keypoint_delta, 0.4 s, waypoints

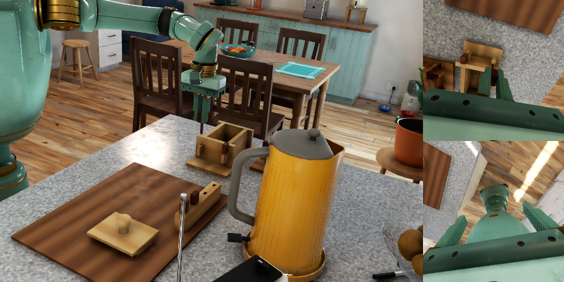R -611 120 818, 0 100 0, -98 0 -22, 110. L 5 416 1039, 1 100 0, -89 1 46, 11. Base. Camera 568, 3 42 91, 100 -8 0

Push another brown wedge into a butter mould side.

R500500499 L500511503509500496489501506 B500500500
